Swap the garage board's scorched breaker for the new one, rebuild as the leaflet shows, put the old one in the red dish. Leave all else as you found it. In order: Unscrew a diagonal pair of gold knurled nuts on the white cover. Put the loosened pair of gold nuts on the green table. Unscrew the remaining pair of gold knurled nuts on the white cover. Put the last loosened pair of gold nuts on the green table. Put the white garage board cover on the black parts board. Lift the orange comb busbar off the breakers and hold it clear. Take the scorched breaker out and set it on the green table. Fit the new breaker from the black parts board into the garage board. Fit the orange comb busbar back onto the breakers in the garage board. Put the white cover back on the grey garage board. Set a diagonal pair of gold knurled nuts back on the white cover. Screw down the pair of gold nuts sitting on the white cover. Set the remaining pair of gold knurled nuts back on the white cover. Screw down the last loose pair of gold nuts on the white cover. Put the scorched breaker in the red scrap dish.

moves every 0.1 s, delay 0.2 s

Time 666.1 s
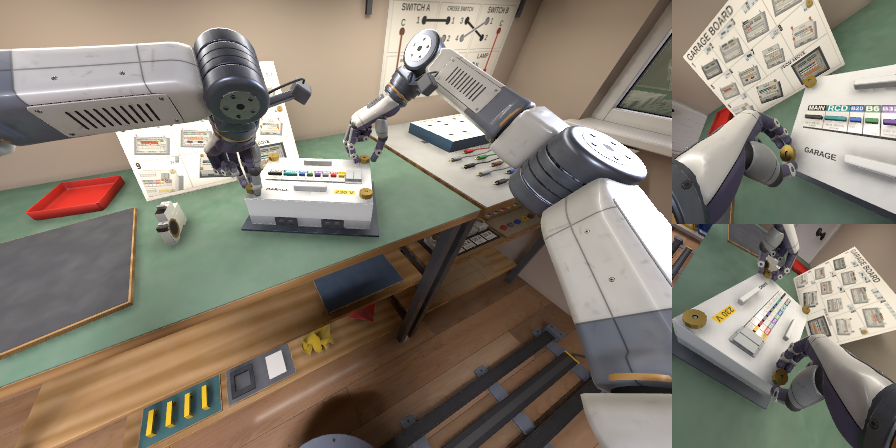C541 R516558384499600500400499491028t515525624i524568625m506568626r490541566l479540559e568534319 L456558350500600500572500430027t516474624i524432626m507432625r490459565l478460559e401509294 E498541

hold
hold
Rt500504500i500495500m500495500 L500501501500501500500t499496500i500505500m500504500e500497498
R501499500500501500500 L500501500500502500500e501494497
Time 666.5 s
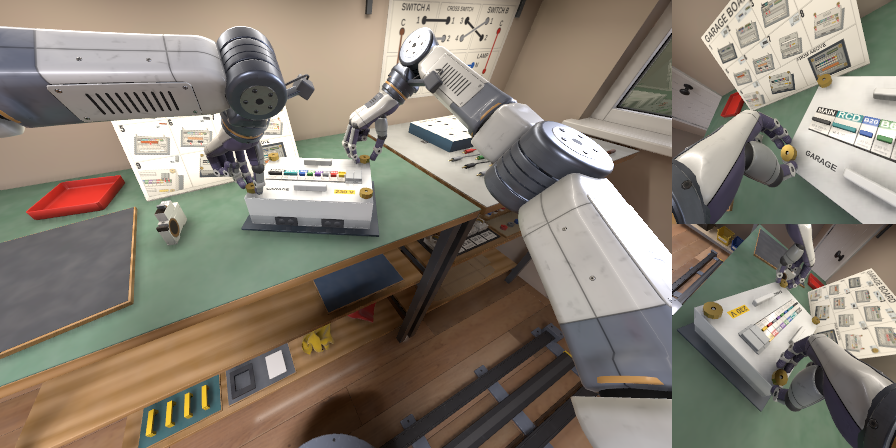C541 R516558384500600500401500484028t515525624i524568625m506568626r490541566l479539560e566534319 L456558350500600500577500436027t516474624i524432626m507432625r490460566l479461560e402508294 E498541

R501499500500503500500t500504500i500495500m500495500 L500500500500503500500i500506500m500504500e500493495
R500500500500505500500t500499500i500497500m500494500 L500500500500505500500t500502500i500506500m500505500e498495495
R500501500500511500500t500503499m500498499 L500500500499511500500t500497499i500502499m499501499e493498493
R500500500500519500500t501509498i499496499m500496498r500500498l500501498 L500500500499519500500t501491498i499504499m499503499r500500498l500499498
